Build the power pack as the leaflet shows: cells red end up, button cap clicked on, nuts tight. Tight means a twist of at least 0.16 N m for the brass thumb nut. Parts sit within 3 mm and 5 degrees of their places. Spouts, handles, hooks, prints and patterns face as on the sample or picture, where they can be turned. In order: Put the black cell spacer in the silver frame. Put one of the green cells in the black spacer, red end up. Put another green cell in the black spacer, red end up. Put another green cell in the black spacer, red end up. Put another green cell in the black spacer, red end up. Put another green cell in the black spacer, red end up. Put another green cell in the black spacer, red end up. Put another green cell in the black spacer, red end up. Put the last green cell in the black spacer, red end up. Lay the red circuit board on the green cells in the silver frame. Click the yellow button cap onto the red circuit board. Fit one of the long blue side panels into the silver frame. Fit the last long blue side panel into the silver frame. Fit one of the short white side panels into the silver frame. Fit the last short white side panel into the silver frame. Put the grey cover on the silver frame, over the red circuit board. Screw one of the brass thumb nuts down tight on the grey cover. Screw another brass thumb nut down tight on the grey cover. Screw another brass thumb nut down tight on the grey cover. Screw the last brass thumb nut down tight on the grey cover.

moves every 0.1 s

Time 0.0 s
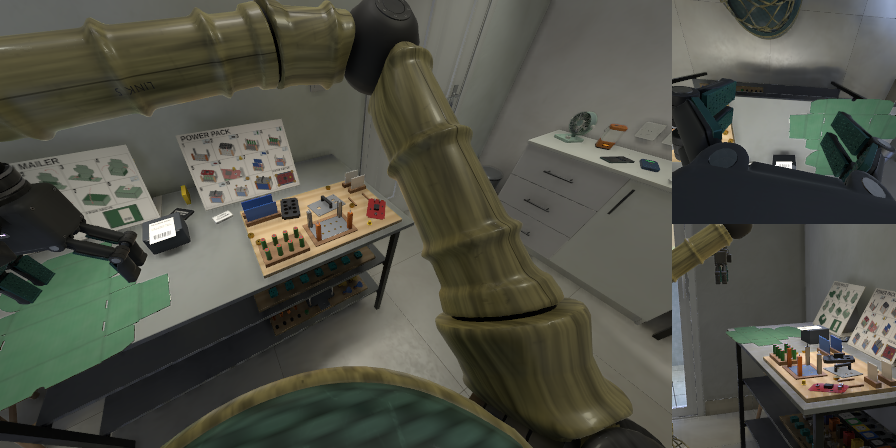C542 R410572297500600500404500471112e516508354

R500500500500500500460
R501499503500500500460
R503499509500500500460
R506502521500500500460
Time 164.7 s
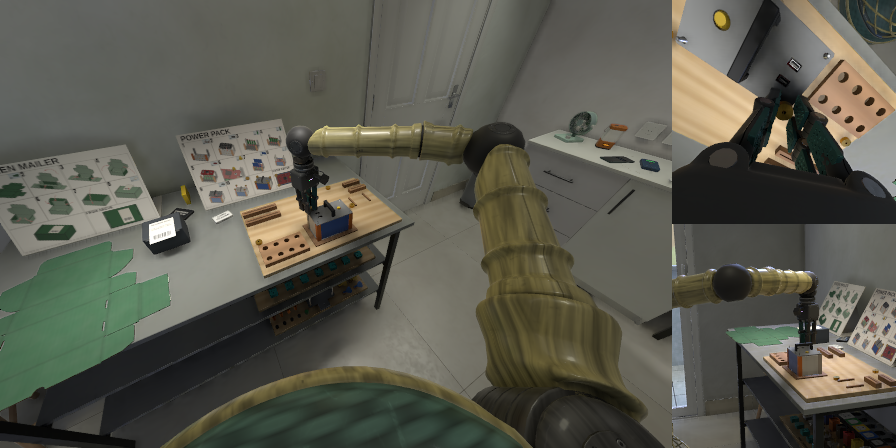C542 R475623408500600499428499430020e589554373

R500500499501552500500
R500500499501553500500
R500500499500553500500
R500500500500552500500e497495500
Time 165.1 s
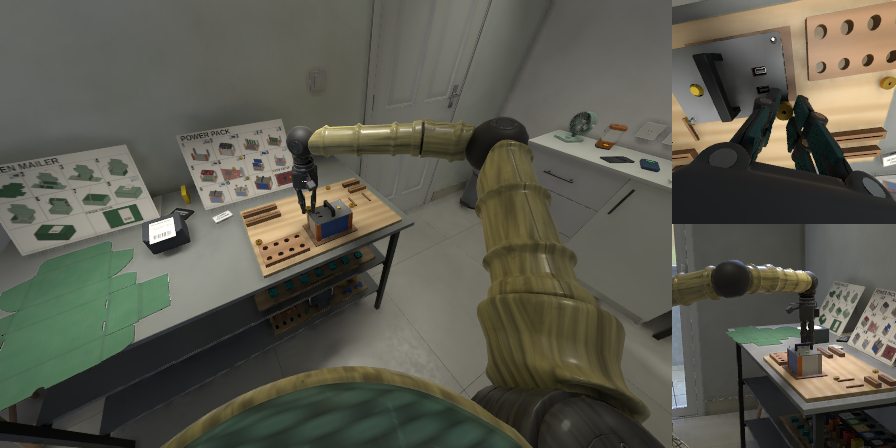C542 R475623408500600500400500501020e589551372

R500499499500552500500
R500499499500553500500
R500500499500553500500
R500500499500552500500e498494499
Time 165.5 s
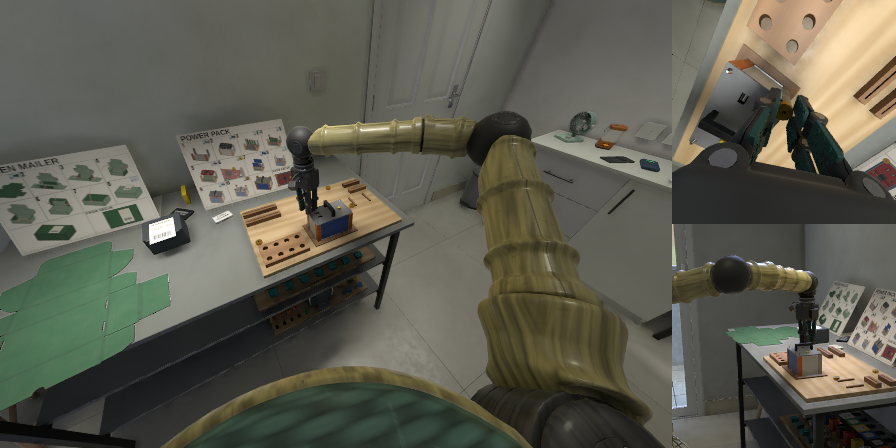C542 R475624408500600500430500571020e588548372

R500500499500552500500
R500499499500552500500
R500499499500552500500
R500499499500553500500e498493499
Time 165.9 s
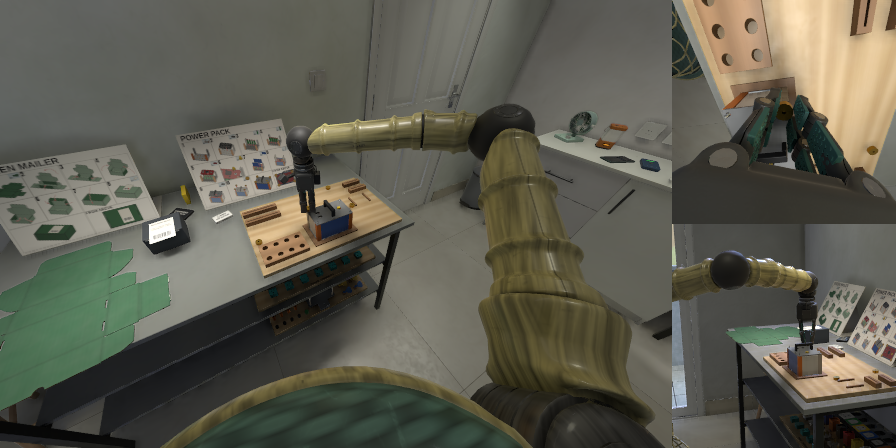C542 R475623408500600500500500600020e587544371

R500499499500553500500
R500500500500553500500
R500500499500552500500
R500499500500552500500
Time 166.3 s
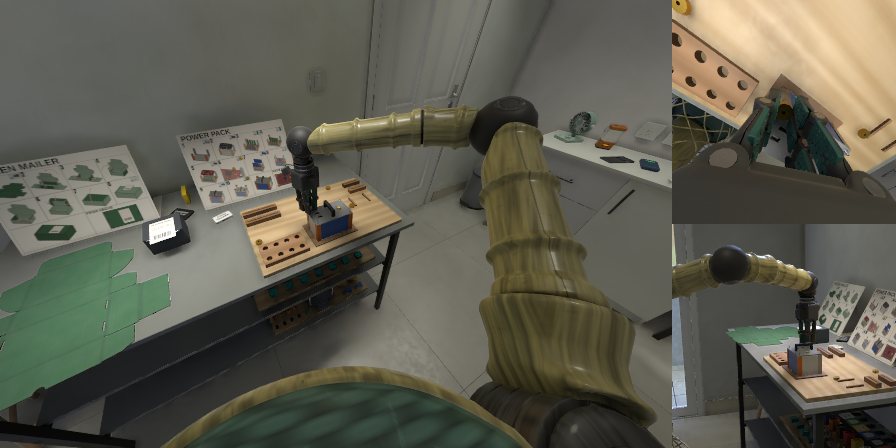C542 R475624408500600500571501571020e586541370

R500499500500553500500
R500499500500553500500e496491498
R500499500500552500500
R500499500500552500500
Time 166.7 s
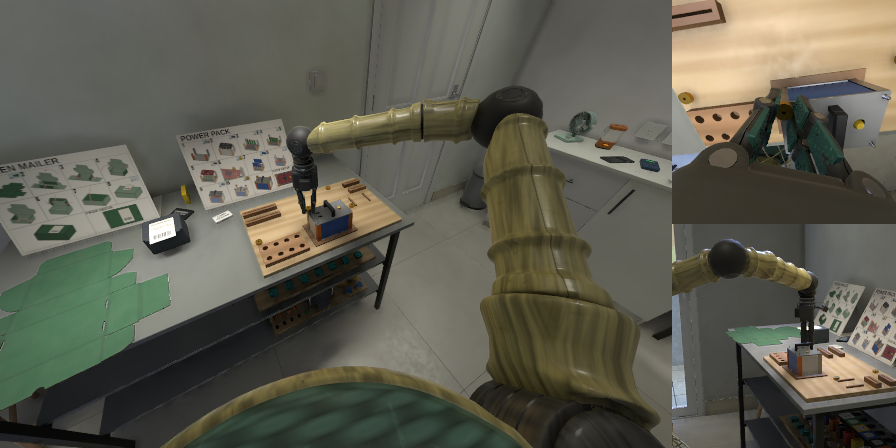C542 R475623408500600500600500500020e585536369

R500499500500553500500
R500499500500553499500
R500499500500552499500
R500499500500552500500e494488497
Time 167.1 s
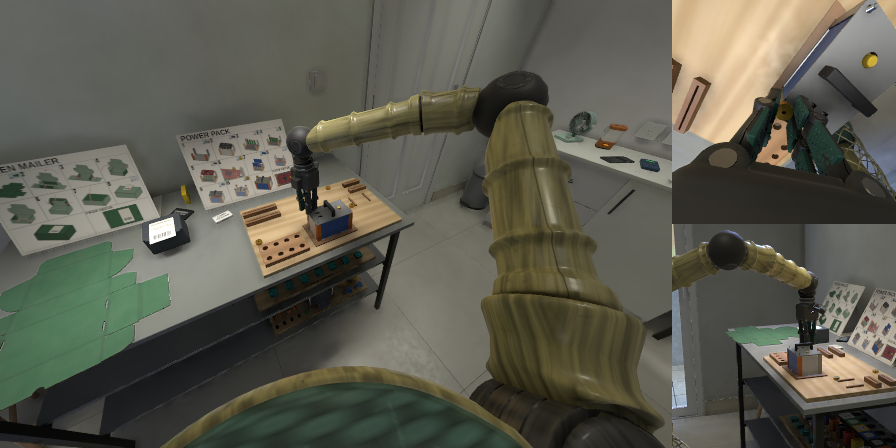C542 R475624408500600499571500430020e582530368

R500499500500553500500
R500499500500552499500
R500499500500549499500
R500499500500531499500
